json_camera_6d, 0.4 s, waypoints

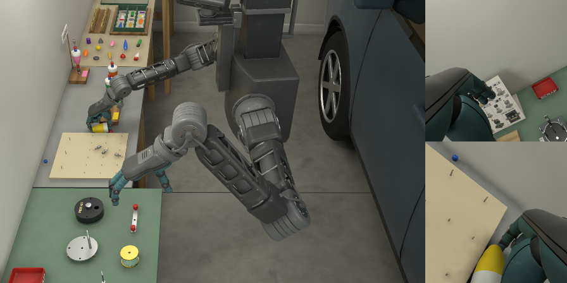R -476 -60 2148, -2 76 65, -99 5 -9, 41, tips 15 7 125, 15 83 125, 7 44 71, -10 40 63. L -158 112 1148, -4 76 65, 99 -7 14, 96, tips 15 12 123, 21 -106 124, 4 -106 125, -13 -107 122. Base. Camera 1389, 4 -76 -65
{"right": {"position": [-0.476, -0.060, 2.148], "rotation": [0.102, 0.652, -0.751, -0.994, 0.048, -0.094], "gripper": 0.041, "thumb": [0.015, 0.007, 0.125], "index": [0.015, 0.083, 0.125], "middle": [0.007, 0.044, 0.071], "ring": [-0.010, 0.040, 0.063]}, "left": {"position": [-0.158, 0.112, 1.148], "rotation": [-0.150, -0.647, 0.748, 0.988, -0.071, 0.137], "gripper": 0.096, "thumb": [0.015, 0.012, 0.123], "index": [0.021, -0.106, 0.124], "middle": [0.004, -0.106, 0.125], "ring": [-0.013, -0.107, 0.122]}, "base": [0.000, 0.000, 0.000]}

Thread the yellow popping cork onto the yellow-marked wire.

{"right": {"position": [-0.476, -0.062, 2.146], "rotation": [0.115, 0.646, -0.755, -0.993, 0.053, -0.106], "gripper": 0.027, "thumb": [0.015, 0.015, 0.125], "index": [0.015, 0.076, 0.125], "middle": [0.007, 0.044, 0.067], "ring": [-0.010, 0.040, 0.059]}, "left": {"position": [-0.158, 0.112, 1.149], "rotation": [-0.150, -0.647, 0.748, 0.988, -0.070, 0.137], "gripper": 0.096, "thumb": [0.015, 0.012, 0.123], "index": [0.021, -0.106, 0.124], "middle": [0.004, -0.106, 0.125], "ring": [-0.013, -0.107, 0.122]}, "base": [0.000, 0.000, -0.001]}
